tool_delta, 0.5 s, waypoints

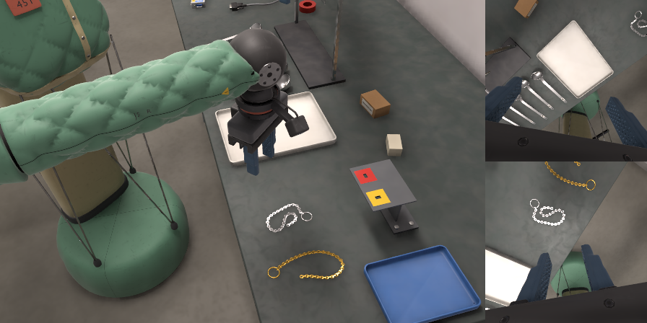R -11 576 542, -1 100 0, -57 0 -82, 40. L 90 412 857, 0 100 0, -65 0 -76, 110. Camera 790, -5 73 68, 100 7 0

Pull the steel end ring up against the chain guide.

R564434665500501493500 L500500500500500500500
